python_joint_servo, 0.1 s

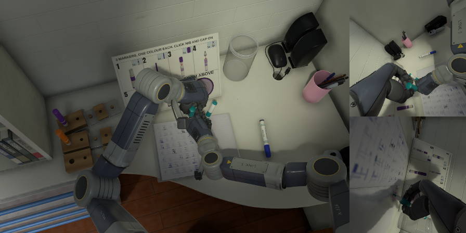R joints -6 60 -104 61 -6 -56 37, 588 89 47, 71 -40 -58, 49 87 0, 13, tips 15 33 124, 23 61 124, 6 61 125, -10 43 56, -22 42 51. L joints 36 60 -51 85 69 -88 -28, 541 143 240, -1 2 -100, -51 86 2, 10, tips 15 -32 124, 24 -57 126, 6 -57 125, -10 -43 56, -22 -42 51. Torso joints 580. Base. Camera 137 178 1132, 39 1 -92, 7 -100 1
right.servo_j([-0.107, 1.039, -1.823, 1.063, -0.099, -0.974, 0.649])
right.gripper.move(0.013)
right.move_thumb(0.015, 0.033, 0.124)
right.move_index(0.023, 0.061, 0.124)
right.move_middle(0.006, 0.061, 0.125)
right.move_ring(-0.010, 0.043, 0.056)
right.move_little(-0.022, 0.042, 0.051)
left.servo_j([0.632, 1.052, -0.894, 1.478, 1.210, -1.544, -0.488])
left.gripper.move(0.010)
left.move_thumb(0.015, -0.032, 0.124)
left.move_index(0.024, -0.057, 0.126)
left.move_middle(0.006, -0.057, 0.125)
left.move_ring(-0.010, -0.043, 0.056)
left.move_little(-0.022, -0.042, 0.051)
torso.move(0.580)
base.move(0.000, 0.000, 0.000)

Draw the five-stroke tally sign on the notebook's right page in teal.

right.servo_j([-0.084, 1.026, -1.834, 1.113, -0.117, -1.008, 0.652])
right.gripper.move(0.000)
right.move_thumb(0.016, 0.045, 0.120)
right.move_index(0.022, 0.056, 0.123)
right.move_middle(0.006, 0.055, 0.122)
right.move_ring(-0.011, 0.043, 0.056)
right.move_little(-0.021, 0.041, 0.052)
left.gripper.move(0.000)
left.move_thumb(0.018, -0.046, 0.120)
left.move_index(0.022, -0.046, 0.122)
left.move_middle(0.007, -0.053, 0.124)
left.move_little(-0.021, -0.042, 0.052)
